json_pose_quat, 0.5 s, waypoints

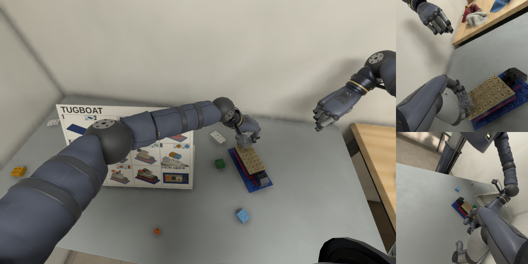R 461 -487 173, 0 0 -100, -39 92 0, 25, tips 16 19 106, 16 75 108, 6 44 74, -10 40 66, -22 39 59. L 496 -242 82, -1 -3 -100, -19 98 -3, 26, tips 15 -26 124, 24 -66 125, 7 -67 125, -10 -43 56, -22 -42 51. Base. Camera 124 -10 665, 60 -8 -79, -13 -99 0
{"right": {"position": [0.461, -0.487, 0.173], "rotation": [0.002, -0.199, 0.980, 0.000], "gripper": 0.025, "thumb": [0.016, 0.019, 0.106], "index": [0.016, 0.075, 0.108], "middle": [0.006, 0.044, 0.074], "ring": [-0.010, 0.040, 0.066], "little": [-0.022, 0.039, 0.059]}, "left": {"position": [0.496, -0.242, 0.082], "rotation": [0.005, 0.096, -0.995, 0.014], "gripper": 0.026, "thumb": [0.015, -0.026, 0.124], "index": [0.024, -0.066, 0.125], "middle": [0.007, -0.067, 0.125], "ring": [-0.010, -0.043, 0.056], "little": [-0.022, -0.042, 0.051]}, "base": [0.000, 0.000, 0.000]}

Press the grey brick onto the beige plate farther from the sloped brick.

{"right": {"gripper": 0.026, "index": [0.016, 0.074, 0.108], "little": [-0.021, 0.039, 0.059]}, "left": {"position": [0.494, -0.242, 0.079], "rotation": [0.005, 0.101, -0.995, 0.014], "gripper": 0.011, "thumb": [0.018, -0.055, 0.114], "index": [0.022, -0.052, 0.121], "middle": [0.005, -0.054, 0.120], "ring": [-0.010, -0.042, 0.056], "little": [-0.021, -0.041, 0.051]}}
